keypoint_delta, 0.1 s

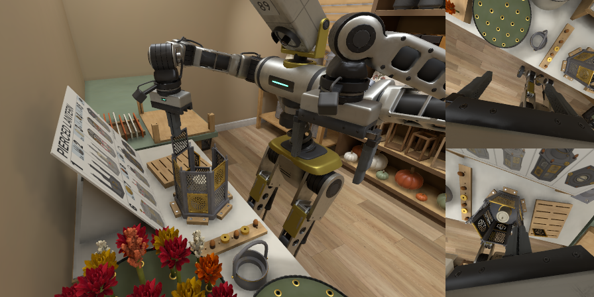R -137 297 643, 4 100 7, -84 0 55, 2. L 188 234 376, 0 100 -1, -67 1 75, 110. Base. Camera 546, 0 48 88, 100 0 0

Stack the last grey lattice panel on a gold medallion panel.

R502505505493500496501500491 L500500500
